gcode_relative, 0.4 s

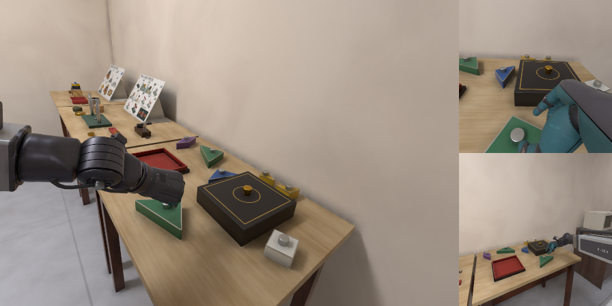R 679 76 104, 11 53 -84, 98 -18 1, 24, tips 15 18 122, 15 77 123, 6 36 87, -9 32 78, -18 32 71. Base. Camera 560 -412 448, 48 78 -40, 87 -48 11

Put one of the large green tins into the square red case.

G91 G1 X0.1 Y2.7 Z-2.2 A0.0 B0.0 C0.0 S23.4
